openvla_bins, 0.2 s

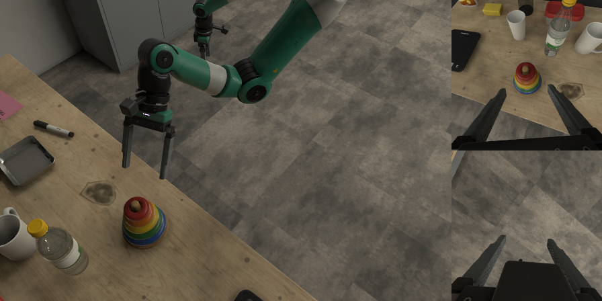R -82 -377 1443, 0 58 81, 15 -80 58, 80. L -179 38 762, -19 92 35, -95 -26 19, 80. Base. Camera 1719, 0 -58 -81

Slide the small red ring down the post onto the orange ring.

128 128 128 128 128 128 255 130 121 130 128 128 128 255 128 128 128
